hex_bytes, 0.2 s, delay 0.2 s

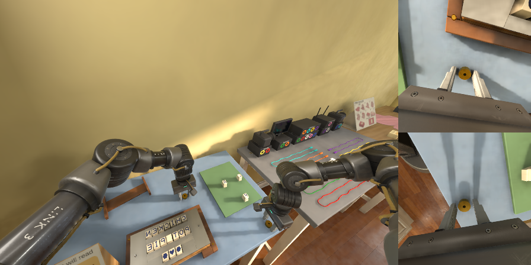R 307 650 278, 0 100 0, -25 0 97, 38. L -74 650 407, 0 100 0, -92 0 -39, 38. Base. Camera 665, 0 54 84, 100 0 0

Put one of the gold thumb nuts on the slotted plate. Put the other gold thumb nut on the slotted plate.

800800800800800800A88800800800800800800A70800800800
